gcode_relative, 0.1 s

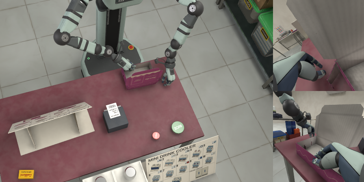R 403 -29 48, -7 67 -74, 97 21 9, 0, tips 13 35 104, 17 44 105, 4 42 105, -10 38 101. L 562 116 25, 5 -33 -94, -99 -15 0, 2, tips 13 -29 104, 14 -50 105, 5 -37 61, -8 -34 55. Base. Camera 1336 -567 1876, -37 24 -90, 35 93 11

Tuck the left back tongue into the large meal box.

T1 G91 G1 X0.0 Y0.0 Z0.0 A0.0 B0.0 C0.0 S0.4
T2 G91 G1 X-0.8 Y-0.9 Z0.2 A-0.2 B-0.1 C1.5 S2.4
